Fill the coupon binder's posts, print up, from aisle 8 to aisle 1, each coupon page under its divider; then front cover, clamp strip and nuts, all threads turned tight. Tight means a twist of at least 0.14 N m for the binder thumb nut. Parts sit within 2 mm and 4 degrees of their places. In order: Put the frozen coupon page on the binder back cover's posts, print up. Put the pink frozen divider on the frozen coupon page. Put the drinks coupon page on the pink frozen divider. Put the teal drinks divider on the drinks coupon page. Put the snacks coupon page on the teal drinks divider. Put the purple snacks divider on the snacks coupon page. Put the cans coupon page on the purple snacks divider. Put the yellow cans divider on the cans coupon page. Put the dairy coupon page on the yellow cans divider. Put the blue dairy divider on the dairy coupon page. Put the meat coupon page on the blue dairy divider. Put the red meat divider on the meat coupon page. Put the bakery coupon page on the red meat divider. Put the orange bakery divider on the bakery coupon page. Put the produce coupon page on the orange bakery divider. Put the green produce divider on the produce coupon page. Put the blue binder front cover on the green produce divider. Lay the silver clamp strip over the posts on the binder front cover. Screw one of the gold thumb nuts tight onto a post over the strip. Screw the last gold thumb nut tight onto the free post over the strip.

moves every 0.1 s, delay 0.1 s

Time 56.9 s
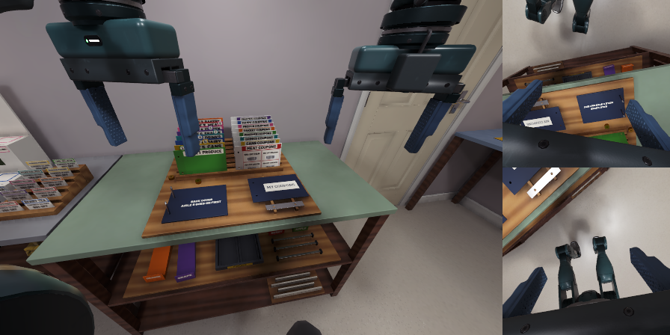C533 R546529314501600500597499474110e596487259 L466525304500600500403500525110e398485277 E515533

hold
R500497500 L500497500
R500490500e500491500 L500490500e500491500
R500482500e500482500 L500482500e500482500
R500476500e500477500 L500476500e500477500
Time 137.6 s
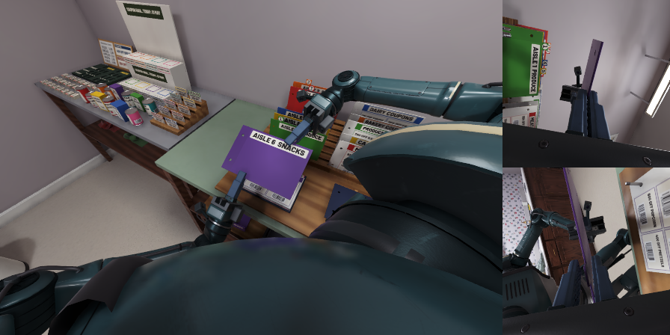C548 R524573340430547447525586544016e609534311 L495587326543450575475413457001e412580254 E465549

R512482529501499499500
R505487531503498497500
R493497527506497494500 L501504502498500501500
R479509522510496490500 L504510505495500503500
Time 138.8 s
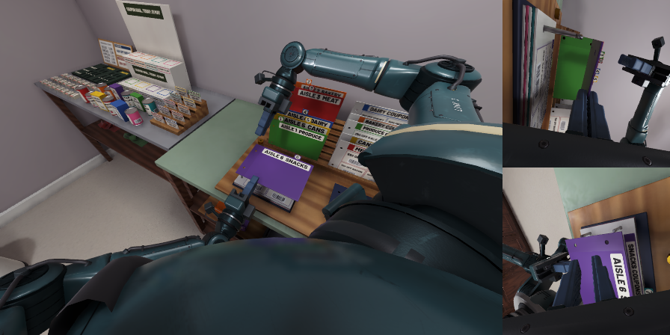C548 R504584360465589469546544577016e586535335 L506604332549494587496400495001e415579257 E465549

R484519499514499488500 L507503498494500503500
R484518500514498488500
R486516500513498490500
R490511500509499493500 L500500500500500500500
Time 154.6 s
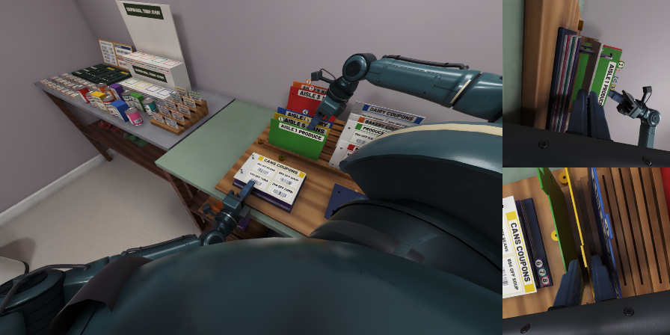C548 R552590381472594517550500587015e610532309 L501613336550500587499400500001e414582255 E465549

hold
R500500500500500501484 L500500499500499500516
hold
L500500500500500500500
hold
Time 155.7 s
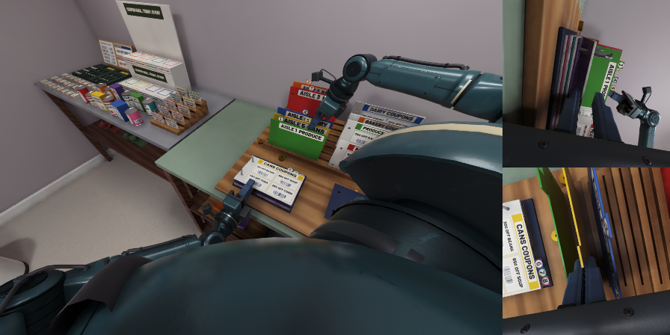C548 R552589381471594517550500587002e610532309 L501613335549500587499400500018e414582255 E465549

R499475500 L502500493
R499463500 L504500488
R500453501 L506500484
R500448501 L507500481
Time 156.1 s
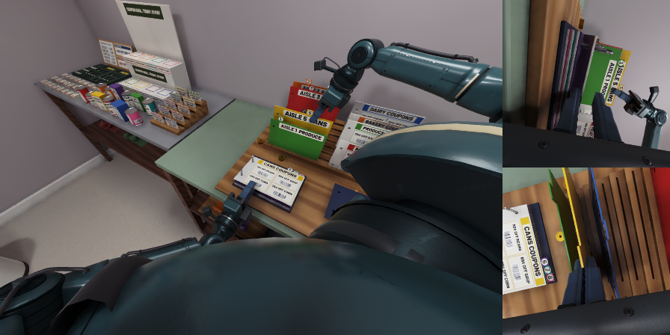C548 R552578381471594517550500587002e610532309 L502613332549500587499400500018e413583253 E465549

R500446501 L505497482502500499500
R500446501 L501492485505500497500
R499449499499500500500 L495485490509500495500
R497456497498500501500 L489478494513500493500e494499496
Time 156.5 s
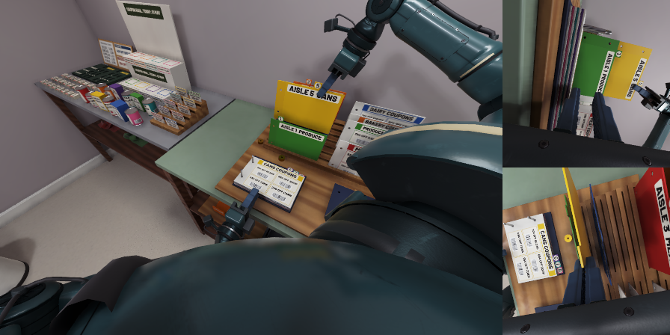C548 R552555381471594516550500587002e606532315 L504611325549495587497400496017e412585250 E465549

R494468492494500503500 L486474495515500491500
R489485485490500506500 L484472495516501491500
R486500479487500509500 L484472495517501491500
R484509475485500510500 L484473496517500491500
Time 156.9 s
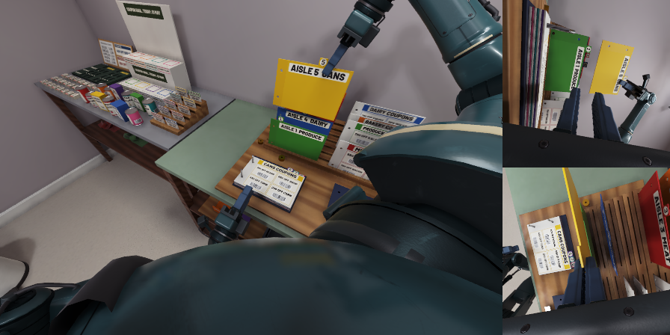C548 R548544375463593504550516585002e603532319 L497598322547467582483406471017e409584248 E465549

R483515473483500510500 L487478496514500492500
R481520472483500510500 L490484496510500494500e500498503
R481523472483500510500 L494491498506500497500
R481524472484500510500 L498496499
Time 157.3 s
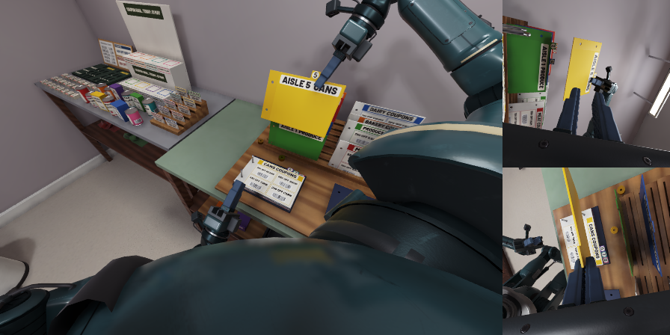C548 R541551365452586485546540579002e607532314 L492591321544451575475413458017e409583249 E465549

R481525472484500510500
R481524471484500509500
R481524472483500509500
R481524473484500510500
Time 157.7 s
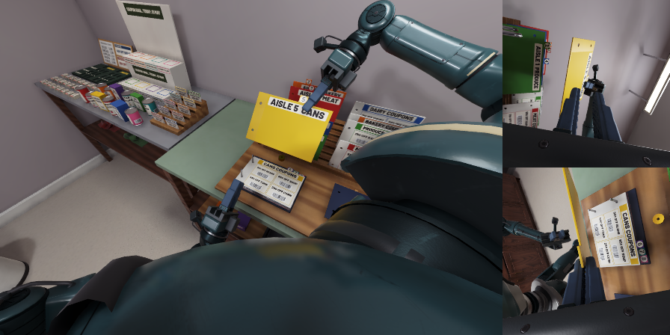C548 R533561353441573466539563567002e609532310 L492590321544450575475413457017e409583249 E465549

R481524473484500510500 L501500501
R482522473484500509500 L502499503
R485519477486500508500 L503496506
R489514483490500506500 L505493509
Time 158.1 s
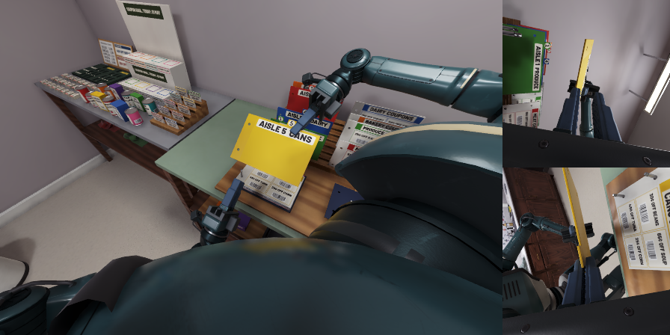C548 R525571341432554451529582549002e609532310 L493590322543450575475413457017e410583250 E465549

R493509490494500504500 L506493511
L505494509
L503496506
hold
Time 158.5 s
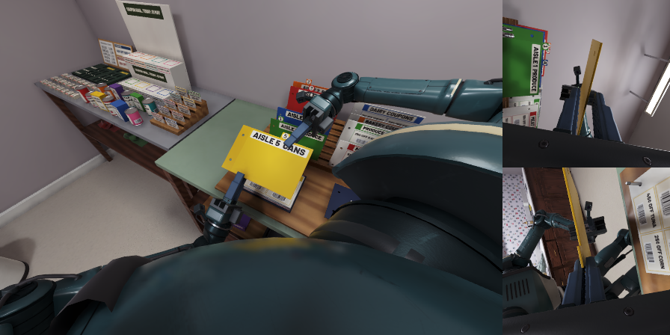C548 R522575338429547447525587543002e609532310 L495587326543450575475413457017e411583252 E465549

R500500500
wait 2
L500500500500500499482
hold
L500500500500500500500
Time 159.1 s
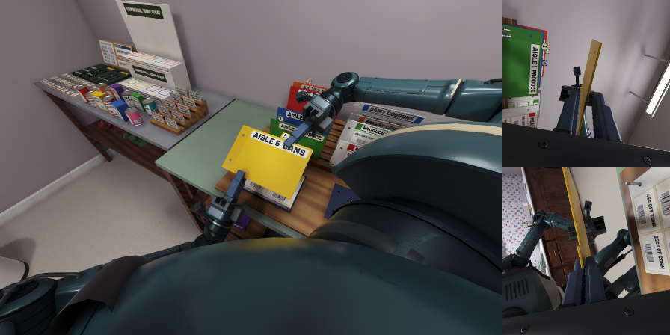C548 R522575338429547447525587543002e609532310 L495587326543450575474414457007e412583252 E465549

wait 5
R500500500499500500500
hold
hold
R500500500500500500514
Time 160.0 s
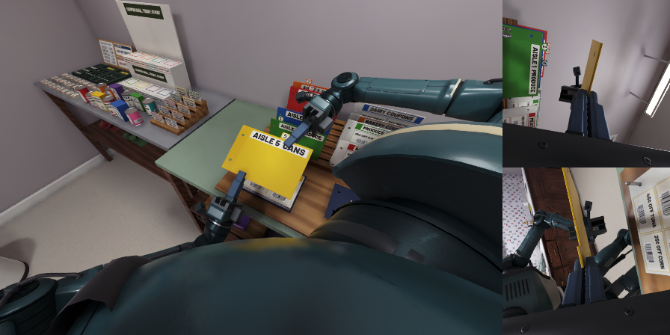C548 R522575338429547447525587543002e609532311 L495587326543450575474413457001e412583252 E465549

hold
hold
hold
R501499501
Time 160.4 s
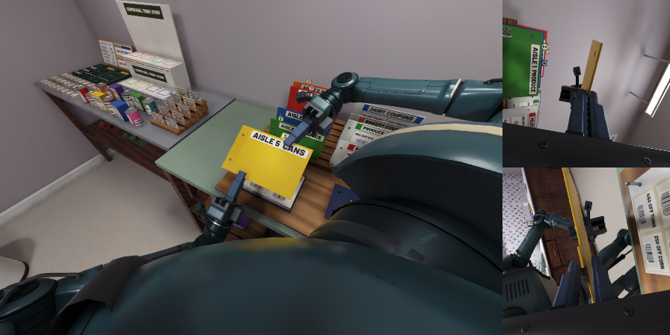C548 R522575338429547447525587543016e609532311 L495587326543450575475413457001e412583252 E465549

R502497503
R507491511
R513484522
R512482529501499499500
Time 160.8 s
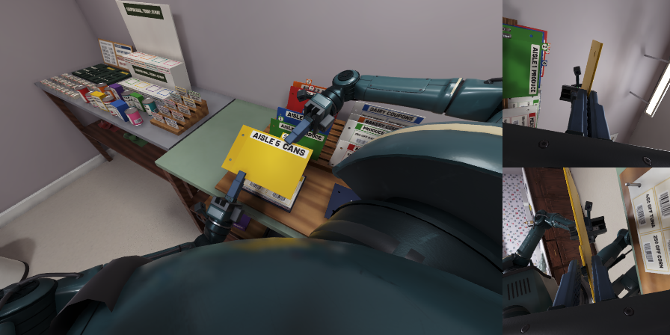C548 R524572341429547447525587543016e608532312 L495587326543450575474413457001e412583252 E465549

R505487530503498496500
R493497527507497493500 L502504502498500501500
R479509521510496490500 L504509505495500503500
R469518517512495488500 L507516509491500505500
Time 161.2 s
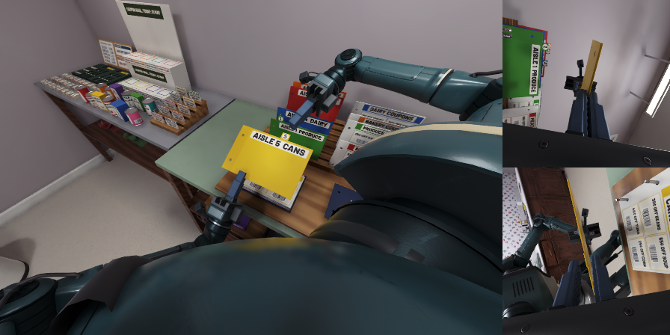C548 R524568353435555448529582550016e602536320 L496589327544452576476412459001e412583252 E465549

R466521516513495488500e473506528 L510523513487500507500e503498504
R468521514514496488500e474502524 L513526514484500508500e504498505
R473520510514497487500 L514525512484500509500e504499504
R478521505514497487500 L515521507484499509500e504500503
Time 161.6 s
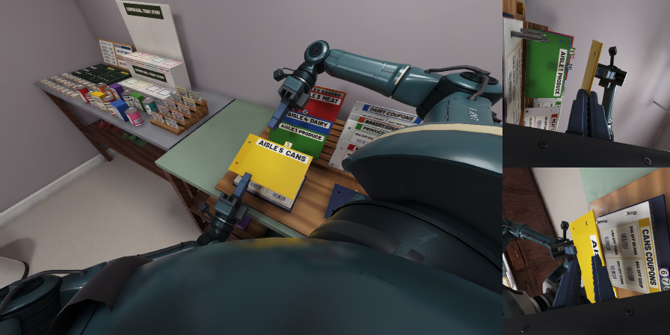C548 R511577359450575456539564566016e591538331 L500598332548472583485404477001e413583253 E465549

R481520501514498487500 L517516501484499509500
R483520500514499487500 L517510497487500507500
R484520499514499487500 L513506496490500505500
R484520500514498488500 L508503498494500503500
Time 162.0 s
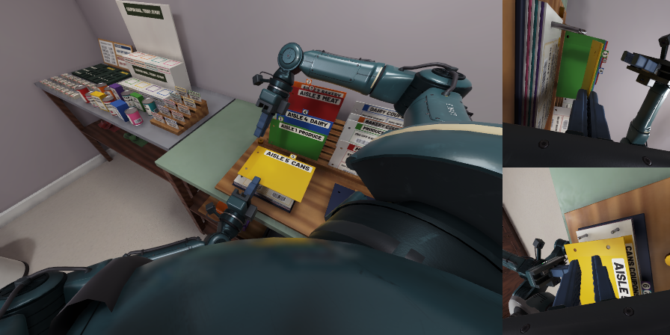C548 R503586360467590472547541578016e584538336 L507604332549496587497400497001e415582255 E465549

R484518500514498488500 L503501499
R486515500512499490500
R489511500509499492500 L500500500500500500500
R494507500506499495500 L500500500
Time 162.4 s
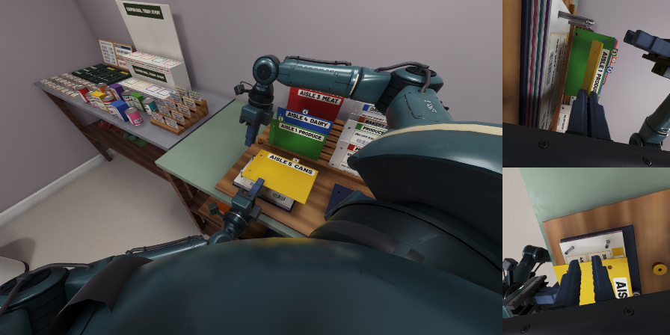C548 R497593360483598489550518585016e576539340 L508605332549500587499400500001e415581256 E465549

hold
hold
hold
hold
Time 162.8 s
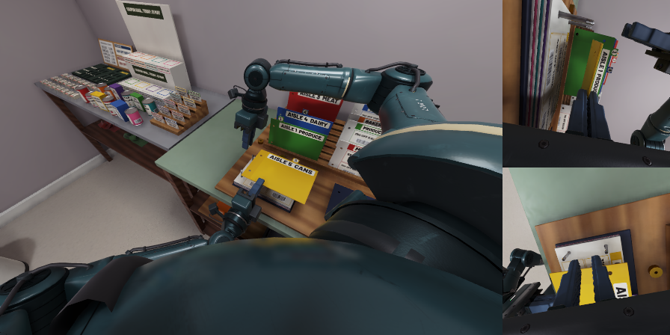C548 R495594360486599493549514586016e575539340 L508605331549500587500400500001e415581256 E465549

R508496502 L496500502
R518492504501500501500 L492500504
R530485508502500502500 L488501507
R539481510502500502500 L485502509
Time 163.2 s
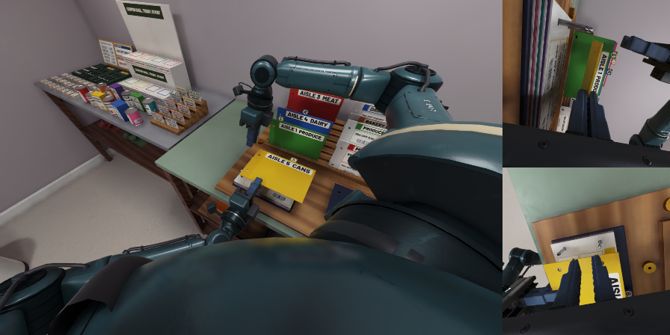C548 R505589362484599494549513586016e582538337 L505605334549500587499400500001e414581255 E465549

R545478512502501502500 L486503508
R546477512503500502500 L490504505
R547477512503500501500 L495505503
R547479512503500501500 L498506501
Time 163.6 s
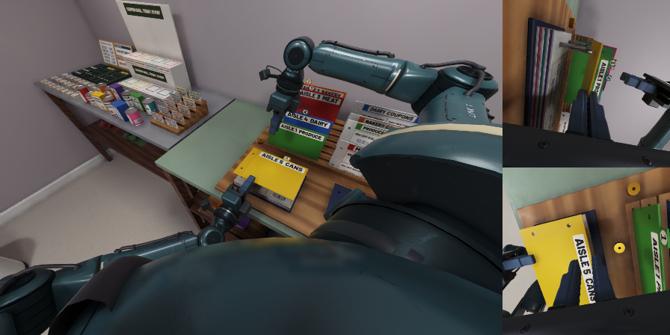C548 R522581367482598498549511586016e595535327 L501607336549500587499400500001e412580254 E465549

R548483513503500502500 L500507500
R549487513503500502500 L501507499
R550491513503501501500 L501505500
R550494513503501501500 L501503500
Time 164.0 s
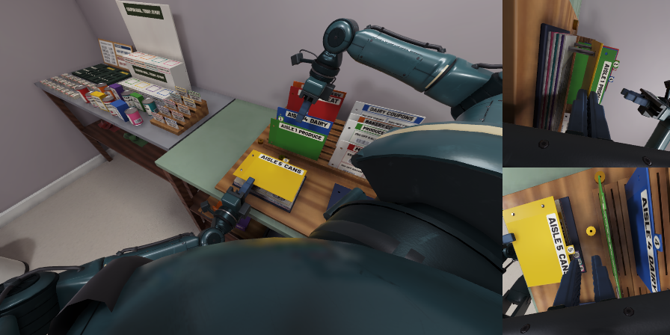C548 R543575372479598502550508586016e605534316 L501609336549500587499400500001e413582254 E465549

R551495514503500502500 L500502501
R551495513504500502500e514501480 L499501501500499500500
R551495513504500502500e511502483 L499500500
R552494514504501501500e508502486 L499500499
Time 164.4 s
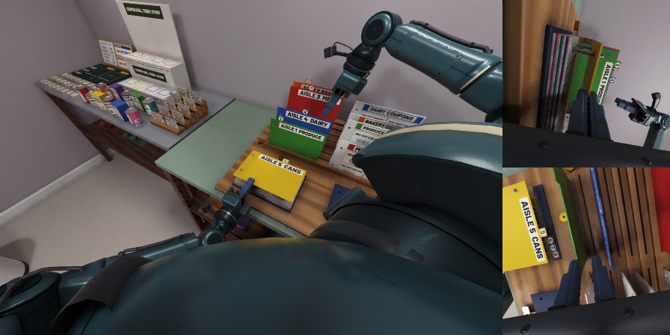C548 R565572378476597507549506587016e611534307 L501610336549500587500400501001e413582254 E465549

R551494514503501501500 L500500499500501500500
R551495513503500501500 L501501499
R551495513503500502500 L501501500
R551495514504500502500 L501501501
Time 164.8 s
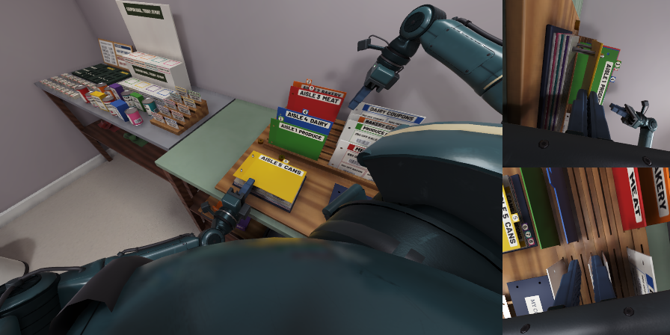C548 R587570384474596512550503587016e613534304 L501610335549500587500400501001e413582254 E465549

R551495514504500501500 L500500501
R547495513503501501500 L499500500
R537495510503501501500 L499500500500499500500
R525497507
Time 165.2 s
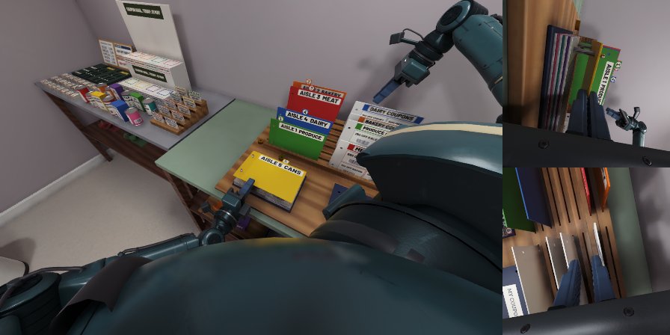C548 R606568388471594516550501586016e611533307 L501610336549501587500400501001e413582254 E465549

R512499504
hold
R500500500
hold
L500500500
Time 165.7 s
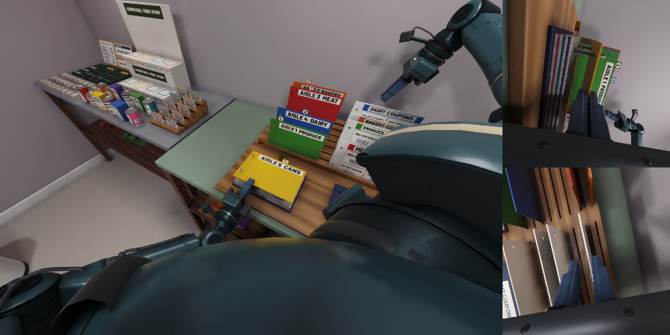C548 R609568389472594517550500586016e610533308 L501610336549501587500400501001e413582254 E465549

R500503500 L500502500
R500507500 L500504500
R500512500 L500504500
R500516500 L500504500
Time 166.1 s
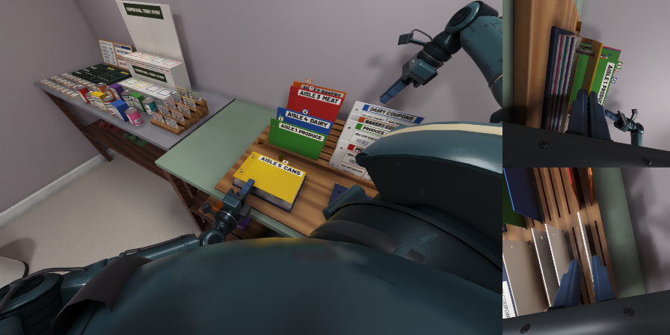C548 R609570389472594517550500586016e611533307 L501611336549500587500400501001e414583253 E465549

R500518500
R500518500
R500514500
R500509499
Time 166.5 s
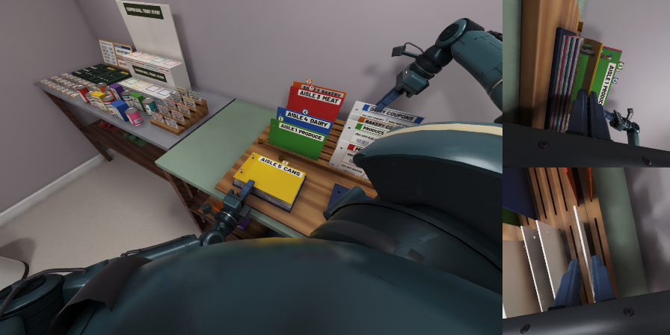C548 R609577389472594517550500586016e611533306 L501612336549501587500400501001e414583253 E465549

R500504499
hold
hold
R500500500500500500484 L500500500500500500516
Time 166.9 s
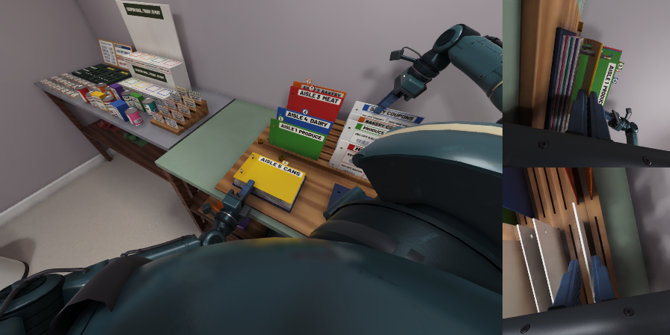C548 R609579389472594517550500586016e612533306 L501612336549501587500400501001e414583253 E465549

hold
hold
hold
hold
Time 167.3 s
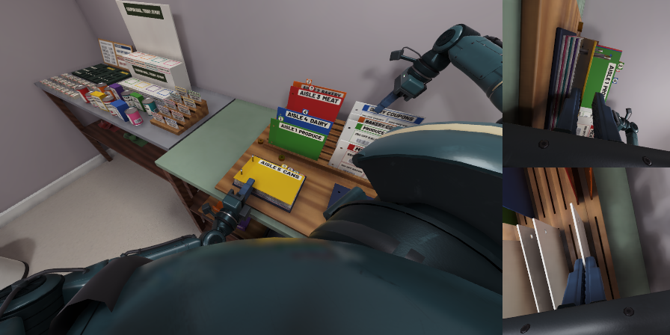C548 R609579389472594517550500586001e612533306 L501612336549501587500400501018e414583253 E465549

hold
R500498500
R500490500 L501500498
R499480500501500500500 L502500496
R498468497503500498500e503502496 L503500490
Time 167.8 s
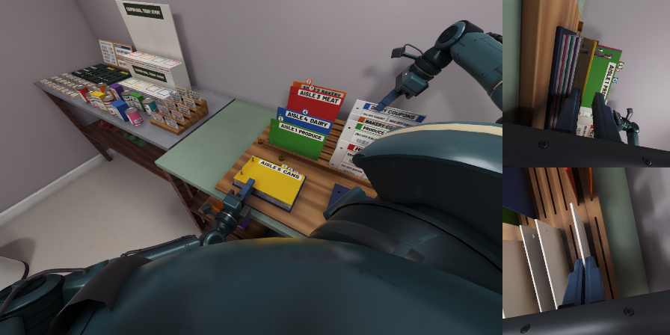C548 R609575389472594517550499586001e612533306 L501612335549501587500400501018e414583253 E465549

R496459494506499496500e504502491 L505500485
R495452490509499495500e507502486 L507500482
R493449488511500494500 L506499481501500499500
R492447488512500494500 L502494483504500498500
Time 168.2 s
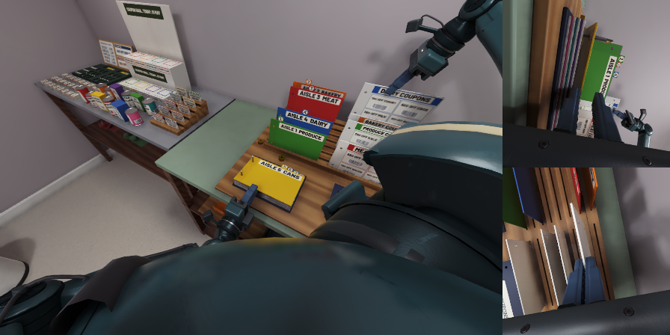C548 R607555386478593528549485586001e614534301 L504612328549500587499400500017e413585251 E465549

R490450488510500494500 L498489487507500496500
R484462488 L492482492511500494500
R475476487499500501500 L487477494514501492500
R465493487492499505500 L485474495516501491500
